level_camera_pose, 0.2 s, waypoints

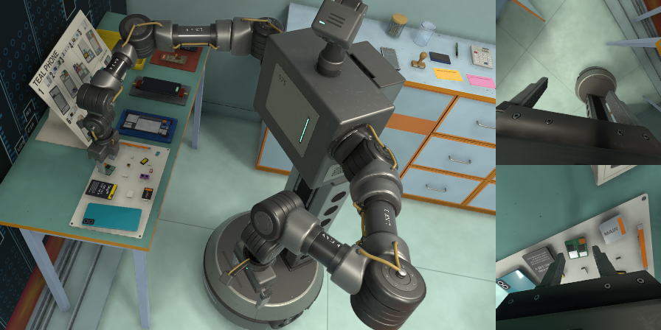R -292 1167 899, 0 100 0, 31 0 95, 52. L 147 971 432, 0 100 0, -46 0 89, 110. Base. Camera 2011, 12 77 63, 99 -15 0
R427792475500600500531500595052 L537743358500600500454500589110 B500500500

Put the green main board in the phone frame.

R427792474500600500532500595052
